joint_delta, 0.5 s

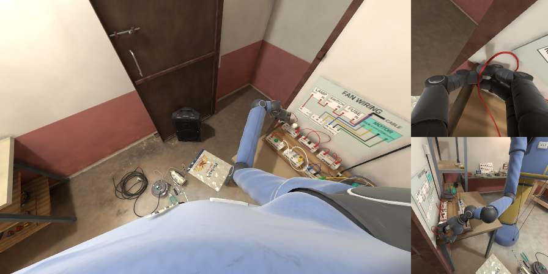R joints 23 -4 25 89 69 -46 16, 762 -644 863, 24 -63 -73, -53 -72 45, 0, tips 0 -6 156, 15 4 158, -15 3 158. Torso joints 873. Base. Camera 126 -10 1674, 53 -4 -85, -8 -100 0

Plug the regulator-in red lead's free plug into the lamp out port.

R462563499650547202376500t500508495i500494496m500492496 B500500500
